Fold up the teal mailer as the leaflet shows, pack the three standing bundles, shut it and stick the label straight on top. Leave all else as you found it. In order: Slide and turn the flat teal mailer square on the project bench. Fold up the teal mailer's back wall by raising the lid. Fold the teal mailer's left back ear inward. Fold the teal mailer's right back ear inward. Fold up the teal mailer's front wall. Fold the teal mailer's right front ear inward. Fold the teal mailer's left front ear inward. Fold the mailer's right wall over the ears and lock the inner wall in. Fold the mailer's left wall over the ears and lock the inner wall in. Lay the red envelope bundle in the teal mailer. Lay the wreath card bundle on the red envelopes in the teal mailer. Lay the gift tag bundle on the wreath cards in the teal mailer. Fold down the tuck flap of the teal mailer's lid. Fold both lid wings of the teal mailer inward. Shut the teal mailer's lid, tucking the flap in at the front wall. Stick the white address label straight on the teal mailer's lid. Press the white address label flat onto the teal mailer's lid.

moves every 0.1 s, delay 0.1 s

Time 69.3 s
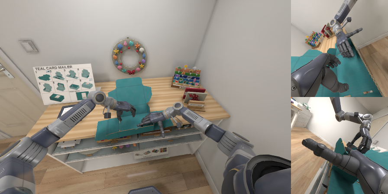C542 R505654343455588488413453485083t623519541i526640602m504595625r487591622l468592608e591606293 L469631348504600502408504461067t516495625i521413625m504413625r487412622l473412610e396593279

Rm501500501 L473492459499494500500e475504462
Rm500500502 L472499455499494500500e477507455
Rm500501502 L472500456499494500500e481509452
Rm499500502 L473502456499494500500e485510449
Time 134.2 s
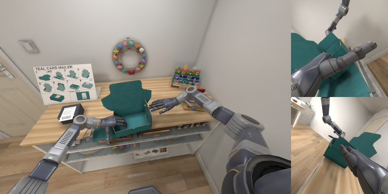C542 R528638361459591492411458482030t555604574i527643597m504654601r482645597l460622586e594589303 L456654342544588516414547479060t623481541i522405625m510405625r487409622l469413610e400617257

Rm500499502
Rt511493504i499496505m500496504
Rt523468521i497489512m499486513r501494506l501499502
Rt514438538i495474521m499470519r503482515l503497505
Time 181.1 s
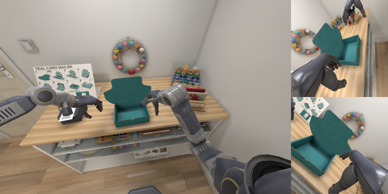C542 R510606350495599514468485594096t515488623i524606624m506606625r490540566l479539559e564620294 L430609338503600504436506423044t515483624i521424625m504424625r488423622l472421609e374548249

R538499526498507499500t500511502i500488501m500488500
R546498531498508500500i500487501
R545498530498507500500t500505500i500490500m500489500
R544498530498507500500t500504500i500497500m500495500
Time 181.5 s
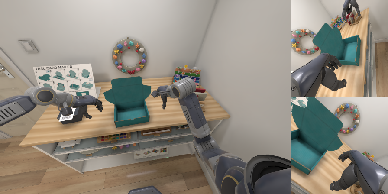C542 R525606361497599511477488597081t515498625i523593626m506595625r490540566l479539559e568618295 L430609338503600504436506423044t515483624i521424625m504424625r488423622l472421609e374548249

R543498530498507500500i500498500m500496500e515488506
R543498530499507499500t500503500e515487507
R544498530499507499500t500511501i500494500m500495500r500501498l500501498e513487508
R544498530498508500500t500502500i501500500m500498500r500501500l500501500e511485509
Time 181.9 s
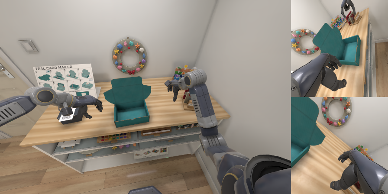C542 R547605377499600508488492599070t515504625i523589626m506590625r490540566l479539559e576612298 L430609338503600504436506423044t515483624i521424625m504424625r488423622l472421609e374548249

R543498530498508500500t500509500i500496500m500495499r500501498l500500499e510483510
R543498530499507499500t500496499i500503500m500502500r500500501l500500501e510482510
R543498530499507499500
R544498530498507500500
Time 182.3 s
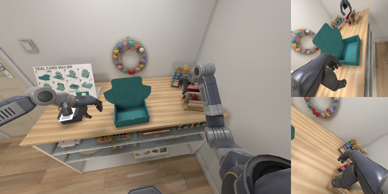C542 R566605390500600504499496600068t515506624i524589626m506589625r490540565l478539559e580604303 L430609338503600505436506423044t515483624i521424625m504424625r488423622l472421609e374548249

R543498530498507500500
R543498530499508499500 L500499499
R539498528499507499500
R524499517500504499500
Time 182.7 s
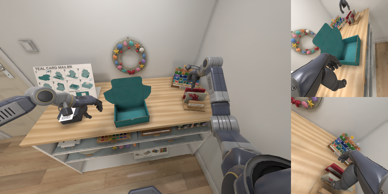C542 R583605402500600501509499600071t515504624i524590626m506590625r490540566l478539559e582595308 L430609338503600504436505423044t515483624i521424625m504424625r488423622l472421609e374548249

hold
R500499499
hold
hold
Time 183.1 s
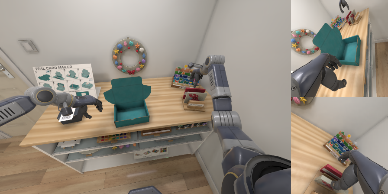C542 R587604405500600501511499599071t515504624i524590626m506590625r490540566l478539559e582590310 L430609338503600504436505423044t515483624i521424625m504424625r488423622l472421609e374548249

hold
R498499499
hold
hold
hold
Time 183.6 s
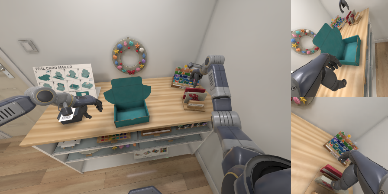C542 R586604405500600501511499599071t515504624i524590626m506590625r490540566l478539559e582590310 L430609338503600504436505423044t515483624i521424625m504424625r488423622l472421609e374548249

R506502501t500506500i500497500m500495500
R513506504
R516507504t500506500i500497500m500495500
R516507504t500505500i500497500m500495500
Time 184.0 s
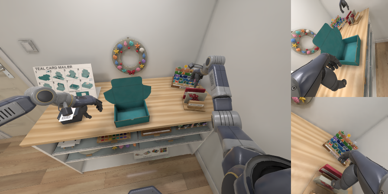C542 R590606406500600501511499599063t515509624i524588626m506586625r490540566l478539559e583589310 L430609338503600504436505423044t515483624i521424625m504424625r488423622l472421609e374548249

R515507504t500505500i500497500m500495500
R514508503t500504500i500496500m500495500
R511511503t500504500i500496500m500495500
R508514502t500504500i500496500m500495500
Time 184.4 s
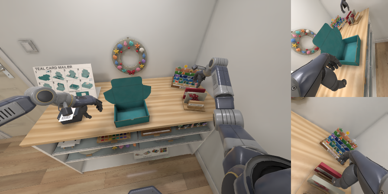C542 R596609408500600501511499599054t515513624i524584626m506581626r490540566l478539559e583587310 L430609338503600504436505423044t515483624i521424625m504424625r488423622l472421609e374548249

R504516500t500504500i500496500m500495500
R502517499t500503500i500495500m500495500
R500517499t500503500i500495500m500495500
R500515499t500503500i500495500m500495500
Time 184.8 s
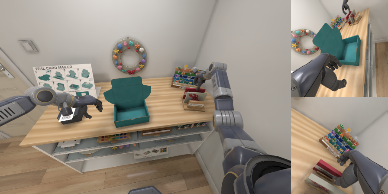C542 R598617409500600501511499599044t515518624i523579626m506574626r490540566l478539559e583589310 L430609338503600504436505423044t515483624i521424625m504424625r488423622l472421609e374548249

R500513499t500504500i500494500m500495500
R500510499i500494500m500495500
R499505498t500504500i500494500m500495500
Rt500504500i500494500m500494500
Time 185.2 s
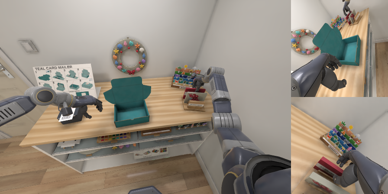C542 R598623409500600501511499599033t515522624i523571626m506567626r490540566l478539559e582592309 L430609338503600504436505423044t515483624i521424625m504424625r488423622l472421609e374548249

Rt500504500i500494500m500494500
Rt500504500i500493500m500494500
R500499499t500504500i500493500m500494500
Rt500504500i500493500m500494500
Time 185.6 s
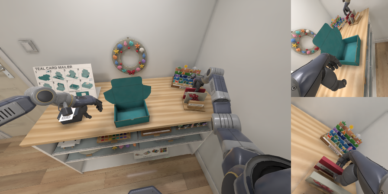C542 R598623409500600501511499599022t515526624i524565626m506561626r490540566l478539559e583592309 L430609338503600504436505423044t515483624i521424625m504424625r488423622l472421609e374548249

Rt500504500i500493499m500494499
Rt499505500i500493499m500494499
Rt499502500i500494500m500497500
Rt499500500i500495500m500500499
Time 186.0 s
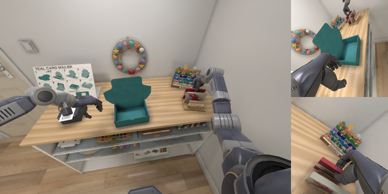C542 R598623409500600501511499599011t515529625i524555625m506555626r490540566l478539559e583592309 L430609338503600504436505423044t515483624i521424625m504424625r488423622l472421609e374548249

Rt500506498i499499499m500498498
Rt501514496i499497498m500495497r500500498l501500498
R500498499t502520494i498495497m499492497r500500497
R500491499i498493496m499491496l501500497
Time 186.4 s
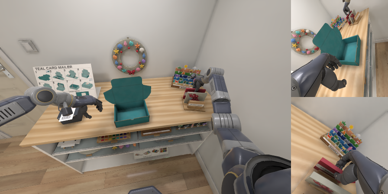C542 R598623409500600501511499599010t515530624i524555625m506554625r490540566l479539559e583592309 L430609338503600504436505423044t515483624i521424625m504424625r488423622l472421609e374548249

R500482498i498492497r500500497
R500471498r500500497l500500498
R500462498r500500497l500500498
R499455499i499492497r500500497l500500498e504473508
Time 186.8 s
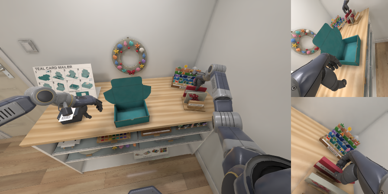C542 R598616409500600501511499599008t515531624i523555625m506554625r490540562l479540556e583589310 L430609338503600504436505423044t515483624i521424625m504424625r488423622l472421609e374548249

R497452498
R489455492500499500500r500501497l500501498
R477463486502497500500
R466481480503497500500
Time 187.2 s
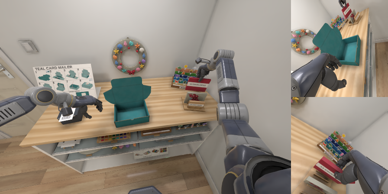C542 R596597408501600501511499599008t515531624i524555625m506554625r490540559l479540553e585580312 L430609338503600504436505423044t515483624i521424625m504424625r488423622l472421609e374548249

R459497475503496501500r499501499l500501498
R456505473503496501500
R455507473503496501500 L500499499500499500500
R454508473504496501500r500501499e492529488
